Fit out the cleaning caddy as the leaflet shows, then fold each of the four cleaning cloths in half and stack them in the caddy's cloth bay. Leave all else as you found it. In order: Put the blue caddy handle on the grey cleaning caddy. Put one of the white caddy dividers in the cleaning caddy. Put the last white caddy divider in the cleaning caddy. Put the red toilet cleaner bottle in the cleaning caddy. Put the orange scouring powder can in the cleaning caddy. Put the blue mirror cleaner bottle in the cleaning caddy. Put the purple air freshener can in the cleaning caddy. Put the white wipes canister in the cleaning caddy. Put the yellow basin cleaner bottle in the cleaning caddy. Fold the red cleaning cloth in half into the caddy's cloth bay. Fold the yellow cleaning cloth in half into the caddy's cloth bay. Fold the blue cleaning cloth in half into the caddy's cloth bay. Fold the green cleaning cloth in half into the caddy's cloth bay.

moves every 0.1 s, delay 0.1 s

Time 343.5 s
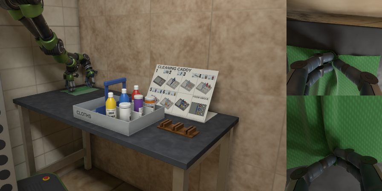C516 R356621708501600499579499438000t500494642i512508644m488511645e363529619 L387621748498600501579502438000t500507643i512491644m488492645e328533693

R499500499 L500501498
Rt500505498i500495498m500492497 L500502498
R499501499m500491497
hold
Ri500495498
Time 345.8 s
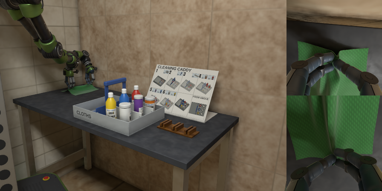C516 R356612708500600500579500438000t500495642i512508645m488507645e363532614 L387612748500600500579500438000t500507643i512491645m488494645e325534690

R499469498e500474500 L500469498e500474501
R499467498e500473500 L500466498e500473500
R499469498e500472501 L499468498e500473501
R500472498e501472502 L500472499e501472502
R500474498e501472503 L500474499e501472503
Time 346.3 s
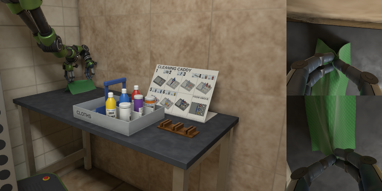C516 R355600708500600500579500438000t500495642i512508645m488507645e363524613 L387601748500600500579500438000t500507643i512491645m488494645e325526689

R500476498e501471503 L500476499e502471503
R500482498e501472505 L500482499e502472504
R500490498
hold
L499498498
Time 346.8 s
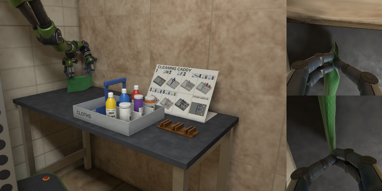C516 R355593708500600500579500438000t500495642i512508645m488507645e363513614 L387594748500600500579500438000t500507643i512491645m488494645e325515690

hold
hold
hold
hold
R500495496 L501495495
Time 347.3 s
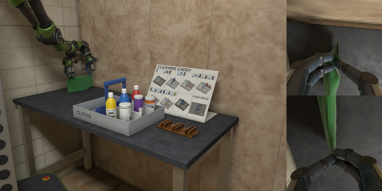C516 R355593708500600500579500438000t500495642i512508645m488507645e363513614 L387594748500600500579500438000t500507643i512491645m488494645e325515690

R501491493 L502490493
R503485489 L503484488
R504481485 L505480485
R505480482 L506479481
R506481479 L506481479
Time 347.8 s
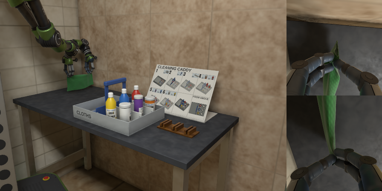C516 R357588704500600500579500438000t500495642i512508645m488507645e363518607 L389588744500600500579500438000t500507643i512491645m488494645e324518686

R506486477 L506485476
R506489475 L506489474500500499500
R506493473 L507492473
R507494473 L506493473
R506495474 L506495474
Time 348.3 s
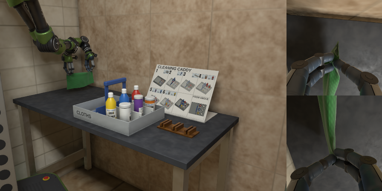C516 R359583694500600500579500438000t500495642i512508645m488507645e363524597 L392583734501600500579500438000t500507643i512491645m488494645e322523678

R505496477 L505495478
R504497482 L504497482
R503497487 L503497487
L501498492
hold
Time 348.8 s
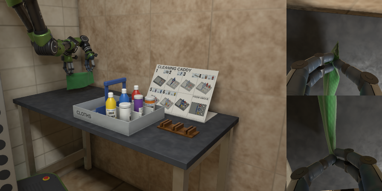C516 R361582688500600500579500438000t500495642i512508645m488507645e363527591 L393582728501600500579500438000t500507643i512491645m488494645e321524674

hold
hold
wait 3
B502495498
B506482494
B512466489
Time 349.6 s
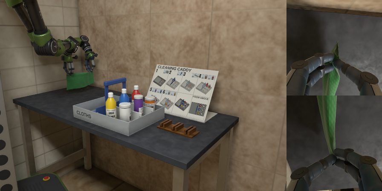C516 R362582687500600500578500438000t500495642i512508645m488507645e364527590 L394582727501600500578499438000t500507643i512491645m488493645e321525674

B516454484
B518449482
L504499495501500501500 B518449482
B515457485
B510470489
